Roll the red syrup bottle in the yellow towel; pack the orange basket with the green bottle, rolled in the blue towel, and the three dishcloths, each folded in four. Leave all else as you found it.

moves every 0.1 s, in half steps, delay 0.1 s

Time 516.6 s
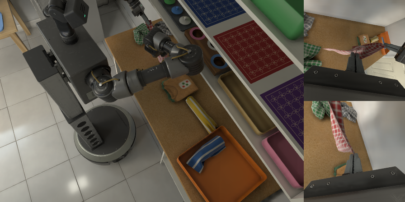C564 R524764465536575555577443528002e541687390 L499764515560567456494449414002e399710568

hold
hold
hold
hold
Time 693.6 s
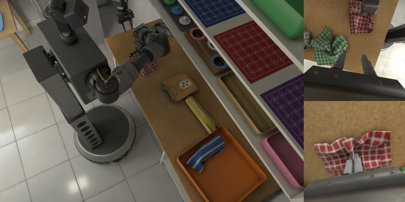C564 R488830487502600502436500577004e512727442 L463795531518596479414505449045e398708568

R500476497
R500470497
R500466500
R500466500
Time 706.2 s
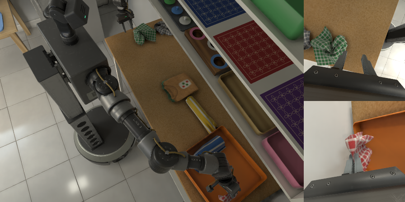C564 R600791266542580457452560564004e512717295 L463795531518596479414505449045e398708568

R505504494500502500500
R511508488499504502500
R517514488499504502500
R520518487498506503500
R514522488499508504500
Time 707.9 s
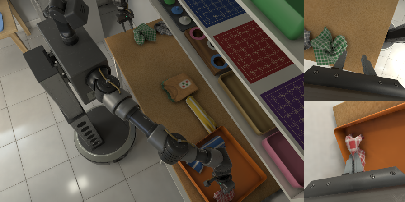C564 R598809272529586458451551571004e523722306 L463795531518596479414505449045e398708568

R482528524506500505500
R482528524506500505500
R484528525505500504500
R484528525505500504500
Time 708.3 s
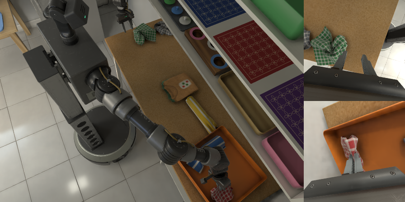C564 R594815277526589462450546573004e522723306 L463795531518596479414505449045e398708568

R483526522505500504500
R485526524506500505500
R482526524506500505500
R485526524508500503500
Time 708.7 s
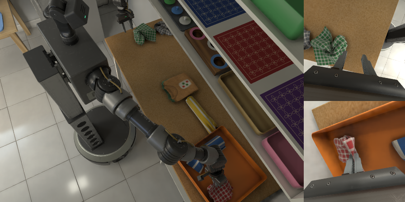C564 R591821281524591465449542575004e522724306 L463795531518596479414505449045e398708568

R486522519506500502500
R488516516505500504500
R492510511
R495506506
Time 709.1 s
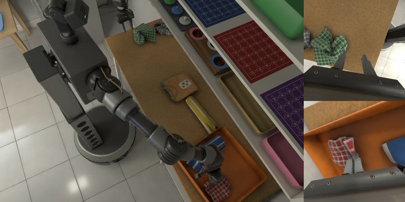C564 R588825286522592469448538576004e523726306 L463795531518596479414505449045e398708568

R498502503502500501500
hold
hold
hold
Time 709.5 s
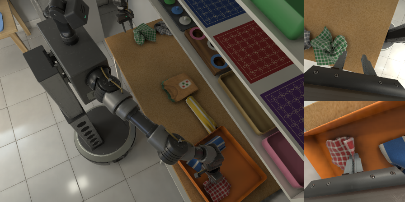C564 R588826287521593470447537577004e523726306 L463795531518596479414505449045e398708568

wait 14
R496500505
R494498511502500501500
R490498520505500504500
R488496526506500505500
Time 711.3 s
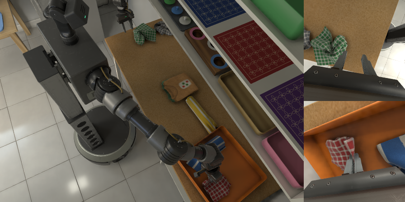C564 R587826288520594471447535577004e522725306 L463795531518596479414505449045e398708568

R486498535508500506500
R485498536509500504500
R487500538511500506500
R489500532508500506500
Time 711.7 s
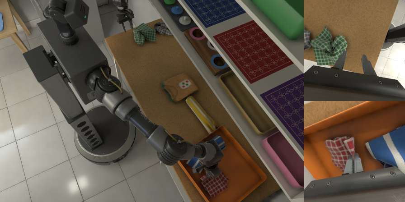C564 R584826295517595476446530579004e522725305 L463795531518596479414505449045e398708568

R491500526506500505500
R494500518505500504500e505494504
R496500509
hold
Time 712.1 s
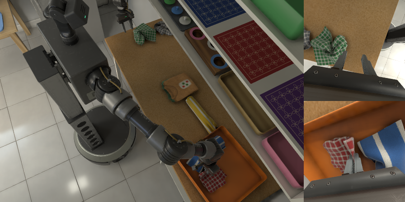C564 R582826299514597480445525580004e522724305 L463795531518596479414505449045e398708568

R500500500
hold
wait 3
R499498502500500500512
R499498502502500501500
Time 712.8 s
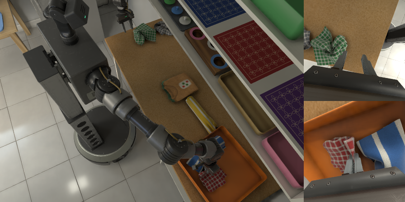C564 R583826299514597480445525580004e523724306 L463795531518596479414505449045e398708568

R500498503
R501498506
R495498516503500502500
R490498527506500505500
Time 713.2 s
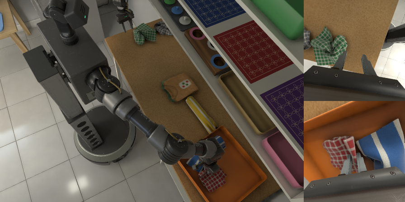C564 R583825300514597481445524580016e523723306 L463795531518596479414505449045e398708568

R488492536508500506500
R488484539508500506500
R491468526
R494452511
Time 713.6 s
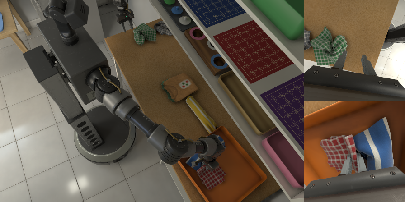C564 R580823307510598486444517581016e522722305 L463795531518596479414505449045e398708568

R504434495498498496500
R510422483497494490500
R514420478498492489500
R513428480498490489500
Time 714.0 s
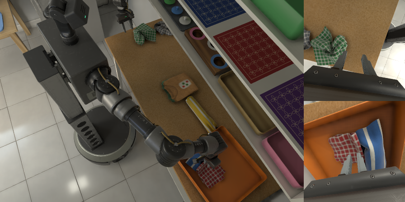C564 R581812307513598485443520580016e519719301 L463795531518596479414505449045e398708568

R508454486
hold
R502498501500500500500
hold
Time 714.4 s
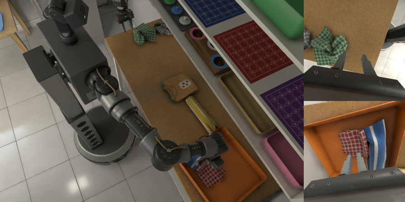C564 R583802304519597485441523577016e515717297 L463795531518596479414505449045e398708568

R500500500
R501504496
R506510489
R513520482499502502500
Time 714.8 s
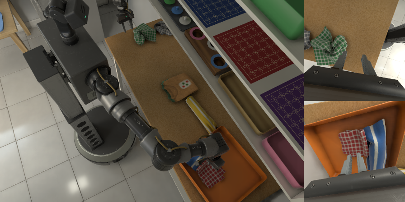C564 R583802303519597485441523577016e515717298 L463795531518596479414505449045e398708568

R519530474498504503500
R523538470496506502500
R524546468496506502500
R520552470496506502500
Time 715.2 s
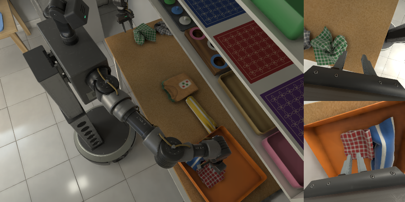C564 R587809298517597483443524578016e520719303 L463795531518596479414505449045e398708568

R516554475496506502500
R513554480496504502500
R511552486
R507544490
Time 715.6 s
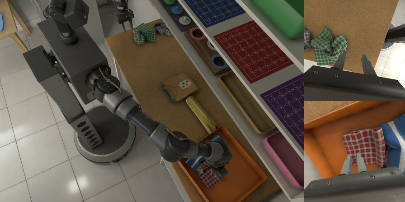C564 R590818293514597480445524580016e525724309 L463795531518596479414505449045e398708568

R502534494
R500520497
R500510500
hold
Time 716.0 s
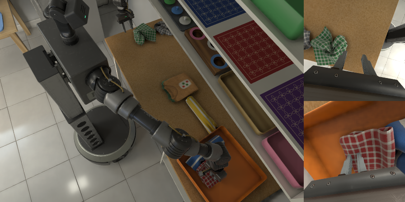C564 R591826292514597480445524580016e528728313 L463795531518596479414505449045e398708568

hold
hold
R498500499
R498504499
hold
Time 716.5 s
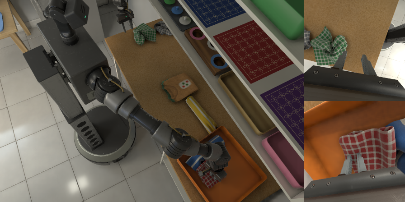C564 R591826292514597480445525580016e528728313 L463795531518596479414505449045e398708568

hold
hold
R500500500
R501502496
R503500490498500499500
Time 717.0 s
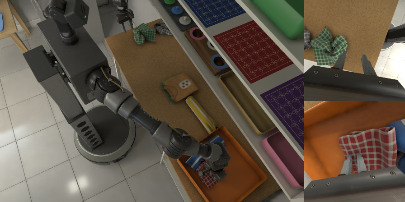C564 R591827292514597480445525580016e528729313 L463795531518596479414505449045e398708568

R505500484497500498500
R507498480495500496500
R507498480495500496500
R508496483495500496500
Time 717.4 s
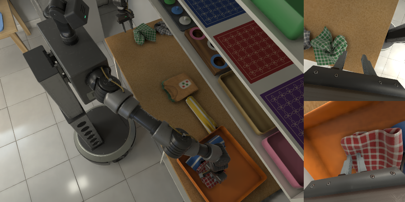C564 R592827289515596478445527579016e528729313 L463795531518596479414505449045e398708568

R508498483495500496500
R506498482494500498500
R506498482494500498500
R506498482495500496500
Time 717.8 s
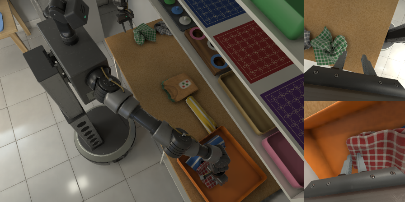C564 R593826285517595474446531578016e528730314 L463795531518596479414505449045e398708568

R506496482495500496500
R504496481495500496500
R506498482495500496500
R506498482495500496500
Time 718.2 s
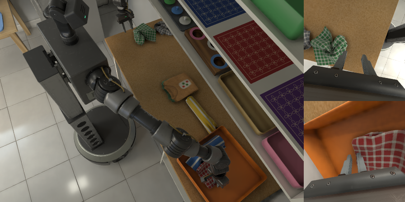C564 R595826282519594472446534577016e528731314 L463795531518596479414505449045e398708568

R505498486
hold
R501498498498500499500
hold
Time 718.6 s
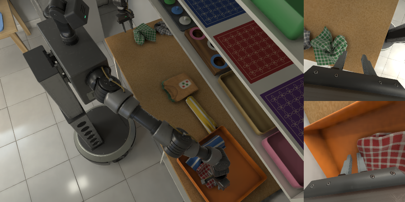C564 R595826279521593470447537576016e528731314 L463795531518596479414505449045e398708568

hold
R495490514503502502500
R487482530508502506500
R482484544511500506500
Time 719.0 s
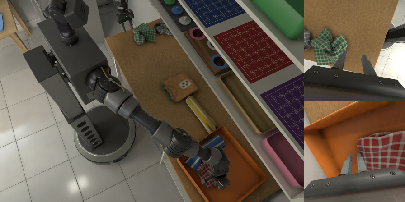C564 R595825280521593470447537577016e528731314 L463795531518596479414505449045e398708568

R480494550510500507500
R481508546508500506500
R486516535506500505500
R491516518
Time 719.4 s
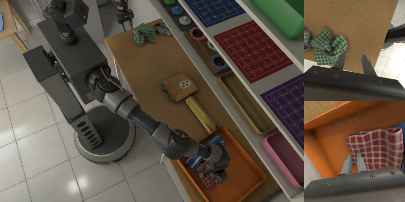C564 R591824290516596476446529579016e527727311 L463795531518596479414505449045e398708568

hold
hold
R498498499
hold
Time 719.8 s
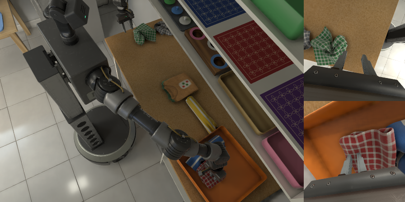C564 R591826291516596477446528579016e527728311 L463795531518596479414505449045e398708568

hold
hold
R500504500
R500506500
R499508502
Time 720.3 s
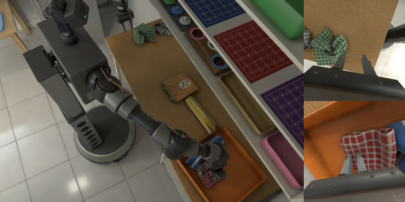C564 R591826291516596477446528579016e527728312 L463795531518596479414505449045e398708568

R500506500
R500506500
R500506500
R500508500
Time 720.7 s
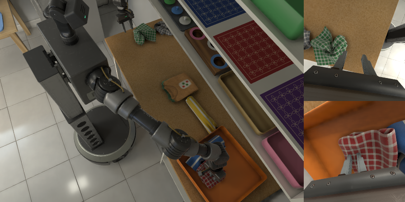C564 R591827291515596477446528579016e527729312 L463795531518596479414505449045e398708568

R500500500
hold
hold
hold
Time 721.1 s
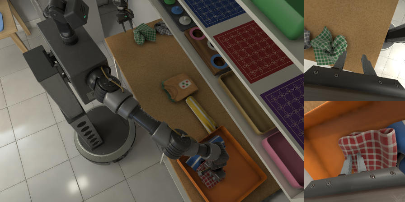C564 R591827291516596477446528579016e527729312 L463795531518596479414505449045e398708568

hold
hold
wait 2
R501500498
R503502492
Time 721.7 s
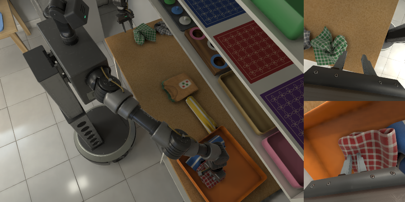C564 R591827291516596477446528579016e527729312 L463795531518596479414505449045e398708568

R505500486498498499500
R506500482497498498500
R504498481495500496500
R504498481
